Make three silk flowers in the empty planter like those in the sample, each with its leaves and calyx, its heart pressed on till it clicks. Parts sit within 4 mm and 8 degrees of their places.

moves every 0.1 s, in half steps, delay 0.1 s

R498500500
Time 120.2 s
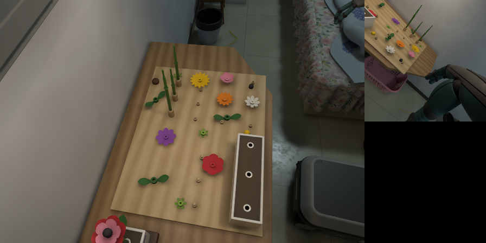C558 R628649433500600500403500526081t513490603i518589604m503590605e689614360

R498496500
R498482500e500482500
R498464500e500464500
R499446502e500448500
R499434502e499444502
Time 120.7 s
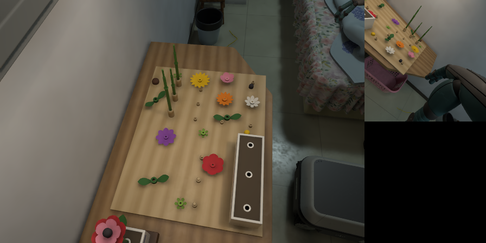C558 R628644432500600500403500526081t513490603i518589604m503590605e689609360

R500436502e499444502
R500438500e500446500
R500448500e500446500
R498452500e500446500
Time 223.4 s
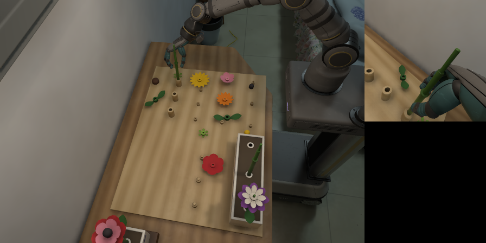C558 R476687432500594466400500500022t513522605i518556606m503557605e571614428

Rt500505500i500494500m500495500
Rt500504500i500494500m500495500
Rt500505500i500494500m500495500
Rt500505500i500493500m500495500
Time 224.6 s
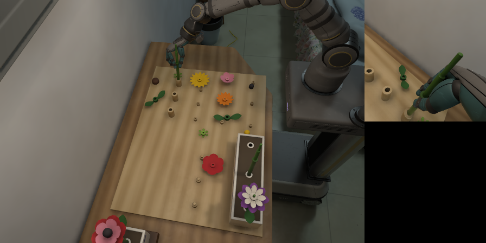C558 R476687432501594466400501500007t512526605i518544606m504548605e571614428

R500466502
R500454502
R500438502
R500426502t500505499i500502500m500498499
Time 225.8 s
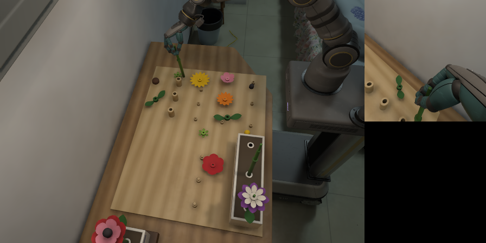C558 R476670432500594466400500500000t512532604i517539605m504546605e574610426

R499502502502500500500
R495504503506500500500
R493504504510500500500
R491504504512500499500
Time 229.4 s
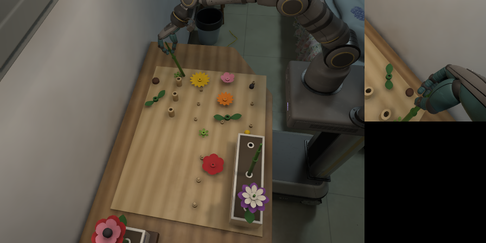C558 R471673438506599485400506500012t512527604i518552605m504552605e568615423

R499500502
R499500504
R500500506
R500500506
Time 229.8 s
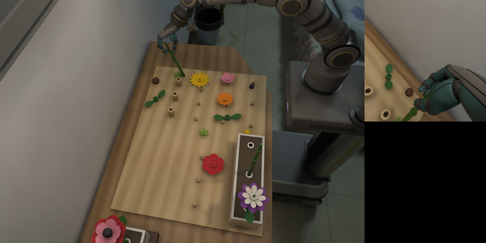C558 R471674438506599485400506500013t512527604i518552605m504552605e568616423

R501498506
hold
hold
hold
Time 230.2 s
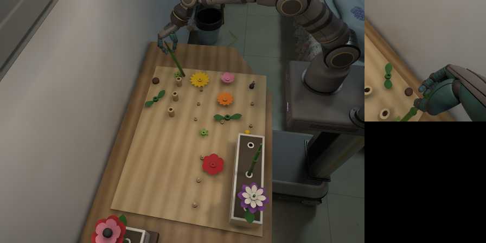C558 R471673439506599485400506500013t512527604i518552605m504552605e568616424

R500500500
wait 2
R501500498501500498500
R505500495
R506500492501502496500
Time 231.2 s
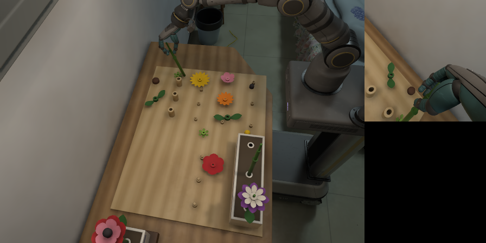C558 R473674436509599485400509502013t512527604i518552605m504552605e568615422

R506504500
R503506505497500495500
R502508510495502495500
R502510510493502496500
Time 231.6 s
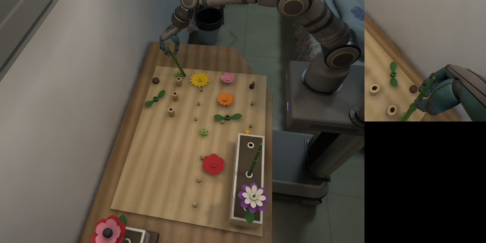C558 R473674436512598484401512502013t512527604i518552605m504552605e568616422

R503512512493502496500
R502510510495502495500
R503510512495502495500
R501510512495502495500
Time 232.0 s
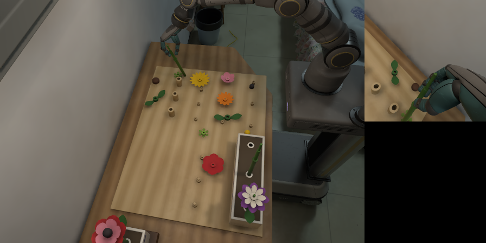C558 R474677438514597480401515503013t512527604i518552605m504552605e567617424

R503510512495502495500
R502510510495502495500
R502508508495502495500
R501506506
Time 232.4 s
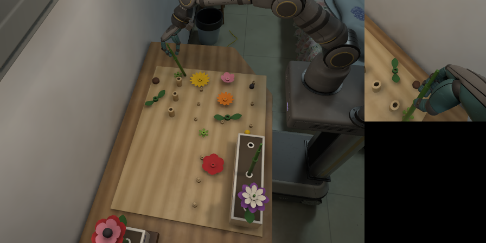C558 R474678439516596477402517503013t512527604i518552605m504552605e565619426

hold
hold
hold
hold
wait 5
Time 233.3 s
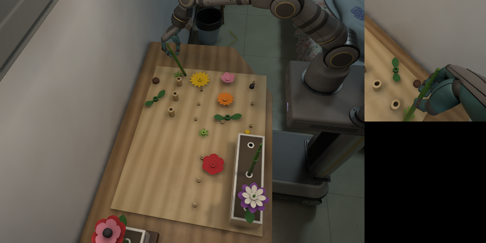C558 R474679440517596476402518503013t512527604i518552605m504552605e565620426

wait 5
Rt500504500i500496500m500496500
hold
Ri500495500
Rt500503500i500495500m500496500
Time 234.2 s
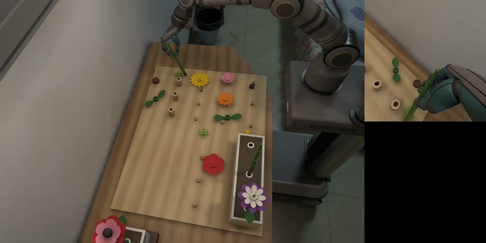C558 R474679440517596476402518503006t512530604i518549605m504549605e565620426

Rt500503500i500495500m500496500
Rt500499500i500500499m500496500
Rt501503499i500498499m500501500
Rt501504499i500498499
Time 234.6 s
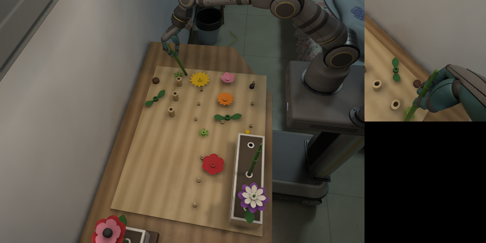C558 R474679440517596476402518503005t513529605i518547605m504546605e565620426

Ri500497500m500501500
Rt500504499m500499499
R500496502t500503499
R500488502
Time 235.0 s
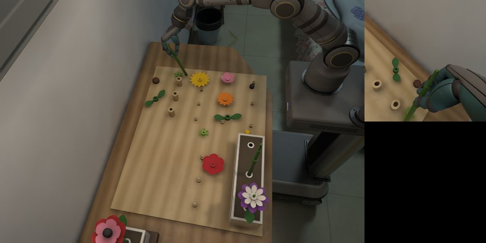C558 R474678440517596476402518503004t512531604i518547606m504547605e565620426

R500478502
R500466500
R500454500
R500440500
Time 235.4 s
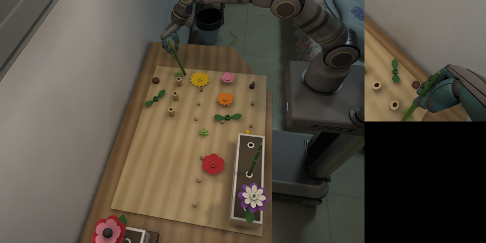C558 R474673440517596476402518503004t512531604i518546606m504547605e566619426

R500434502
R500440502
R500458502
R500476500
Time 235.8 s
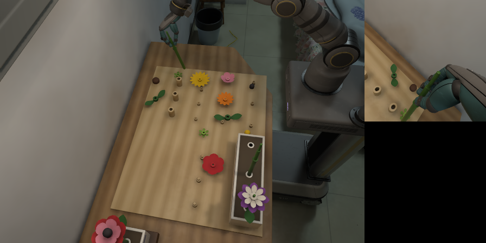C558 R474664440517596476402518503004t512531604i518546606m504547605e566619426

hold
hold
hold
R504490491
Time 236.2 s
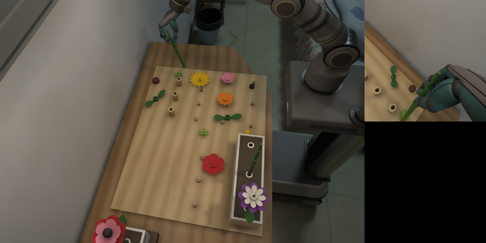C558 R474663440517596476402518503004t512531604i518546606m504547605e566619426

R509478479498500500500
R520466450499500502500e529460466
R534460421497498505500
R548458393498498507500
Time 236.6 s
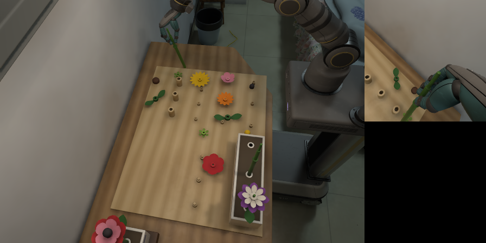C558 R476659433516596476402517503004t512531604i518546606m504547605e570614422

R559460380498498507500
R564464377498498507500
R568468376496496507500
R570472377496496507500
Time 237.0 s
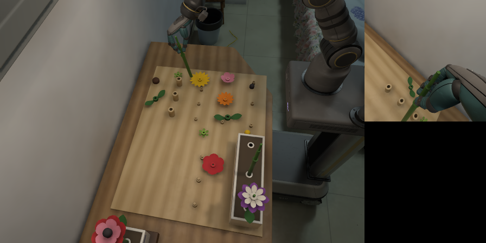C558 R487652410511596474401512501004t512531604i518546606m504547605e584602414

R575474380494496508500
R578474382494496508500
R582476383494496508500
R585476384496496507500
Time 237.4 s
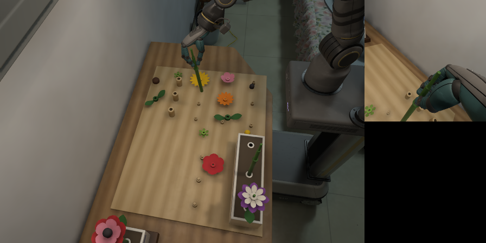C558 R500648389507596471400507499004t512531604i518546606m504547605e599596411

R586478384496496509500
R587480388496496509500
R590482389494496508500
R593484392494496508500
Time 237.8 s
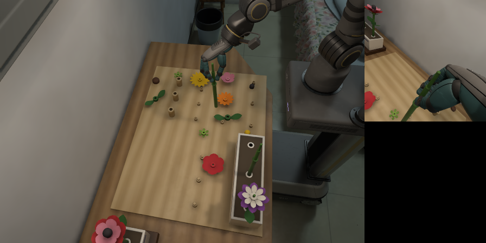C558 R514645370502595469400501497004t512531604i518546606m504547605e612594413

R596488396495498505500
R599492399496498507500
R596498406
R580510424497498505500
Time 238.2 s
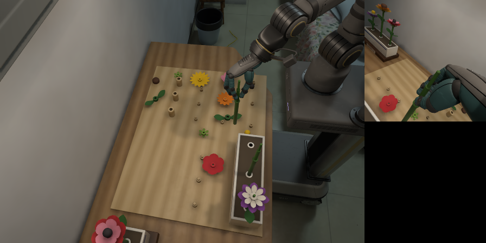C558 R528644354499595467400498496004t512531604i518546606m504547605e621594415

R559522446497498503500
R534532471
R516536488
R504526499
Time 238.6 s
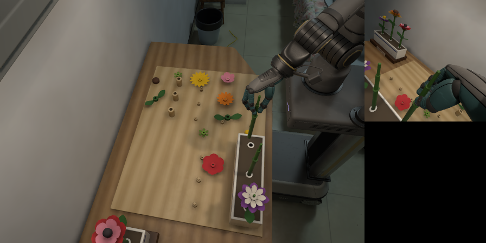C558 R536648347498594466400496495004t512531604i518546606m504547605e623594415

R499514502
hold
hold
hold
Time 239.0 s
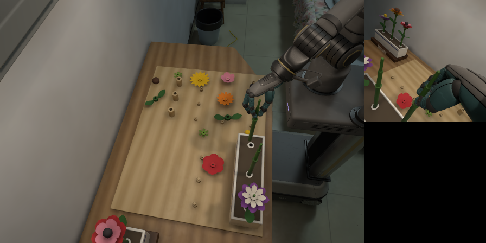C558 R536650347498594466400496495004t512531604i518546606m504547605e623594415

hold
hold
R497500503
hold
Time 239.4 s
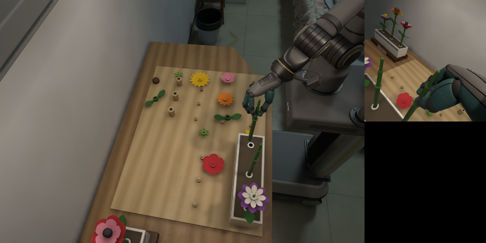C558 R536650347498594466400496495004t512531604i518546606m504547605e623594415

hold
R503510503
R509520504
R515534502499500502500
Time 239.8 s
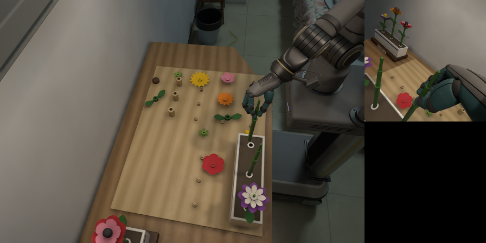C558 R537652347498594466400496495004t512531604i518546606m504547605e623594415

R517540502
R511540501
R505534503
R500528502
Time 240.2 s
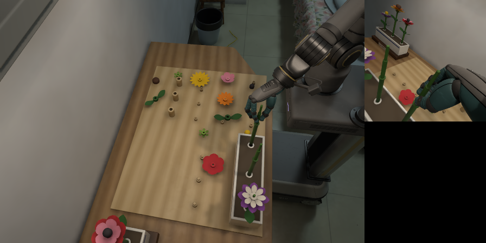C558 R539659347497594466400495495004t512531604i518546606m504547605e624594415

R500524502
hold
hold
R499502502
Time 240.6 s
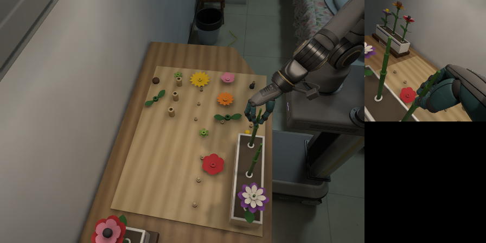C558 R539661347497594466400495495004t512531604i518546606m504547605e624594414

hold
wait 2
R500510502499500502500
R503524503
R503542505499500504500
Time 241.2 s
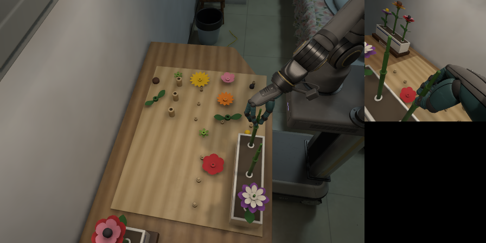C558 R539663347496594465400494495004t512531604i518546606m504547605e624594414

R501552506
R501548504
R500538502
Rt500501500i500499500m500500501
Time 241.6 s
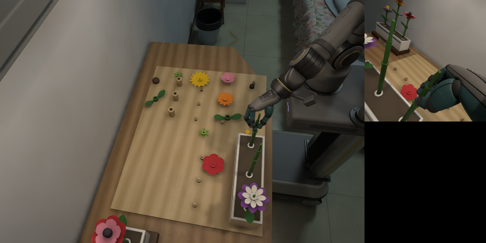C558 R539670347495594465400493495004t512531604i518546606m504547605e622594411

R500510502t500499500i500501500m500501500
R499502502t500498500i500501500m500501500
Rt500498500i500502500m500502500
Rt500497500i500503500m500503500
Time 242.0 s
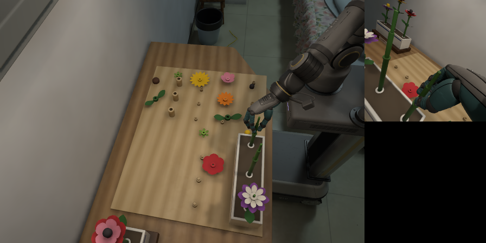C558 R539672347495594465400493495006t512529604i518547606m504548605e622594411

Rt500494500i500507500m500506500
Rt500490500i500512499m500510500
Rt500492500
hold
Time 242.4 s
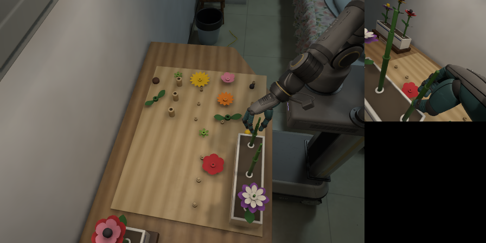C558 R539672347495594465400493495025t512521604i518558605m504558605e622594411

Ri500502500
hold
hold
hold
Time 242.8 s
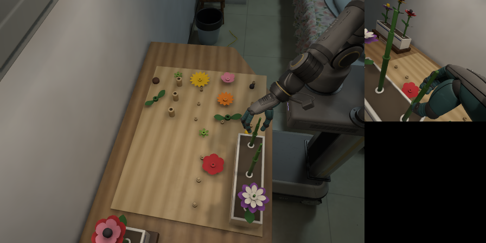C558 R539672347495594465400493495028t512519604i518560605m504560605e622594411

hold
hold
hold
R500488506
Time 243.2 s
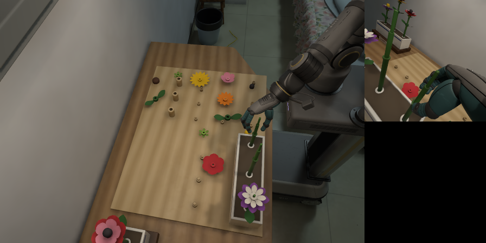C558 R539672347495594465400493495028t512519604i518560605m504560605e622594411

R498472515
R496448526
R496430534
R498432533
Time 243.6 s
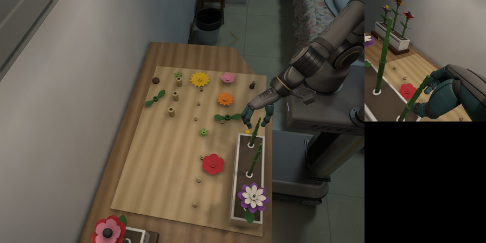C558 R539664351495594465400493495028t512519604i518560605m504560605e625594414

R499446527
R498468517
hold
hold
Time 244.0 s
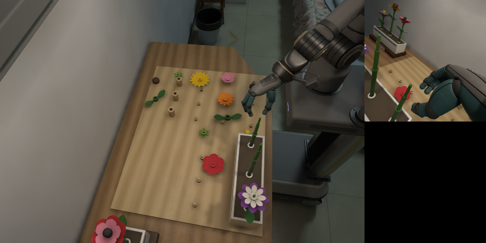C558 R539658354495594465400493495028t512519604i518560605m504560605e628595418

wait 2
Ri499501500
Rt500493501i498509502m500494497
Rt500483501i497519501m501480481
Rt501475500i496525499m501479468
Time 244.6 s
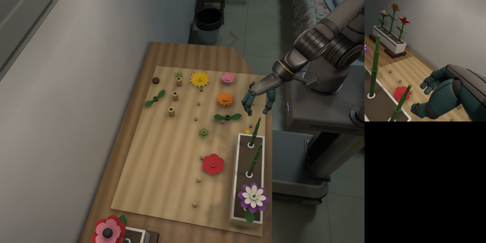C558 R539658354495594465400493495038t512509606i516573607m504546594e628595418

Rt501477498i497520497m501486467
Ri498511497m501495478
Rm501499488
Rm500499494
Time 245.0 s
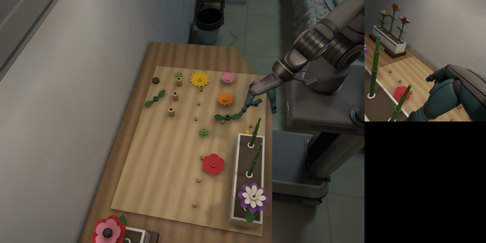C558 R539658354495594465400493495058t513490604i513586605m505537565e628595418

hold
R499492502500502500500t500505501i499495500
R497480503500506500500t500511501i499489500m500500499
R483462504500512500500t500513501i500490500
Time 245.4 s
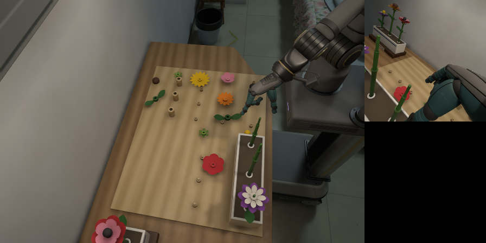C558 R539656354494594465400493497047t513497605i512576607m505536563e629595418

R460446506500520498500t500512500
R435454514500530498500t500511500i500494499
R414480526499540496500t500512500i500490500
R409516541500546498500t500511500i500489500
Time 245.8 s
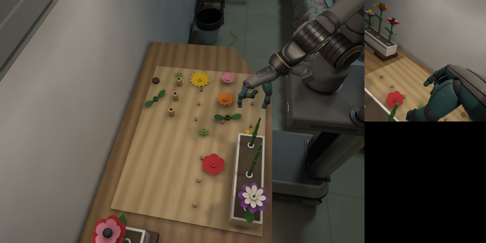C558 R528650356490594467401494514028t513511605i513567606m505536562e625594414

R420546553500548498500t500503500i500498500m500500499
R441564560500548498500t500498500i500498500m501500500
R462572563500548498500t500502500i500498500m500500501
R479578565498548499500m500500501
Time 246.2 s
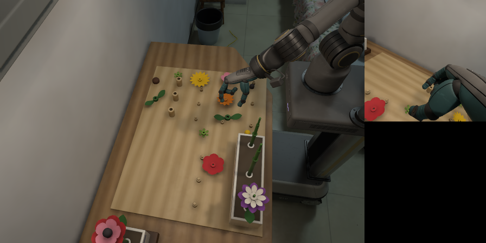C558 R519661366482594471409496541024t513514605i513563606m505536562e616594410

R491580564498548499500t500501500
R504582565498548499500t500503499i500495499m500500499
R512584563499550496500t500502500i500499500m500500499
R520590563497550497500m500501500
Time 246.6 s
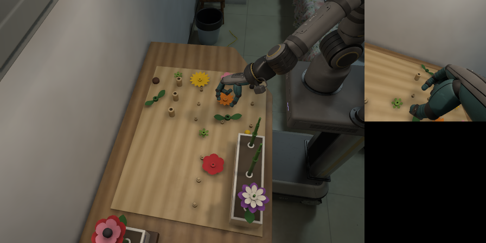C558 R519675377476594475424498565019t513517604i513560605m505536562e611594410

R525598560497550497500m500500501
R528606553498546499500
R525610543500542498500
R519600528500532498500e428520477
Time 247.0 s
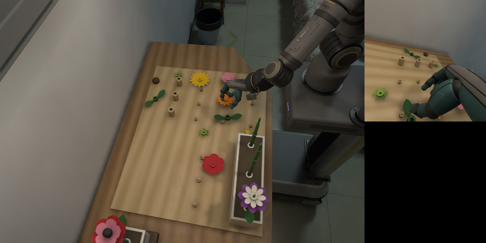C558 R524692385472594481443499582019t513517605i513561606m505536563e602595408

R510578516498520499500
R503550505498510500500
R501524504
hold
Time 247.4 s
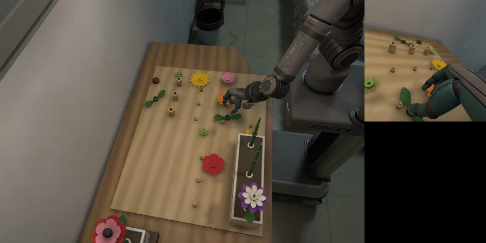C558 R524701386470594482448500586019t513517605i513561606m505536563e594598405

hold
hold
hold
Re504500491
Re512498481
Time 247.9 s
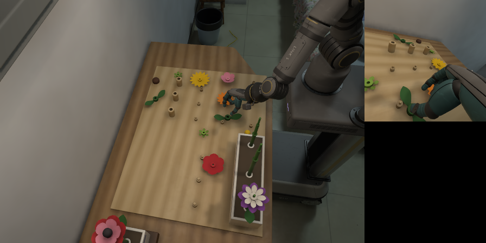C558 R525701386470594482449500586019t513517605i513561606m505536563e594598405

Re516498473
Re518500473
Re518500473
Re518502473
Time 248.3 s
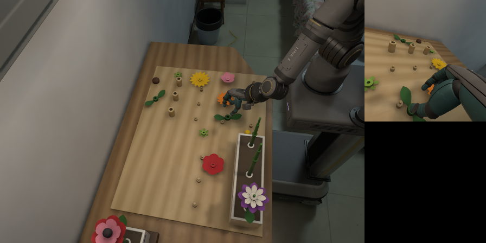C558 R525701386470594482448500586019t513517605i513561606m505536563e597598401

Re519502470
Re519504470
Re521504468
Re522506466
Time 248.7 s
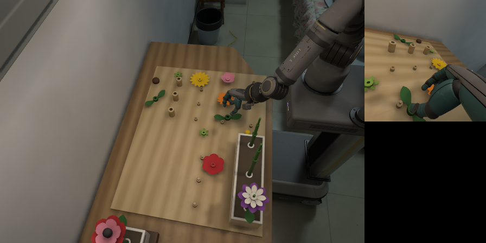C558 R525701386470594482448500586019t513517605i513561606m505536563e600598396

Re524506463
Re525510461
Re529512458
Re530516453
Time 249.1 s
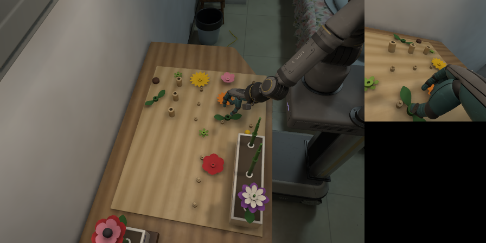C558 R525701386471594482448500586019t513517605i513561606m505536563e604599390

Re533518451
R499500502e533522449
Re533524451
Re532526453
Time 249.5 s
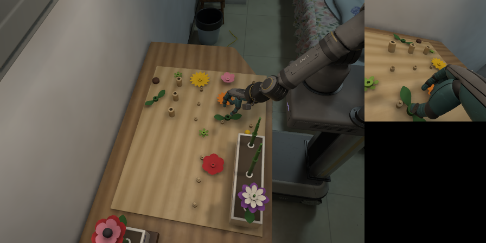C558 R525701386470594482448500586019t513517605i513561606m505536563e609603381

R500512502
R500528502
R501550504502502500500
R501566504
